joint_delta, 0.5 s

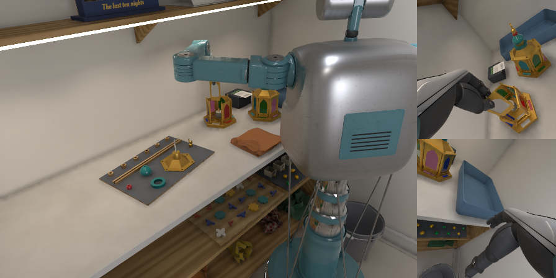R joints 10 26 -5 139 18 -101 23, 399 -253 142, 0 0 -100, 100 0 0, 96, tips 15 -12 123, 21 106 124, 4 106 125. L joints 103 75 -97 95 95 -50 -5, 531 398 249, 5 -2 -100, -92 40 -5, 1, tips 14 -39 125, 21 -55 125, 4 -55 125. Torso joints 349. Base. Camera -878 512 733, 87 -4 -50, -8 -100 -6

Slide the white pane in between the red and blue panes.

L487498496498492516505499t500489497i500506498m500504498 B500500500
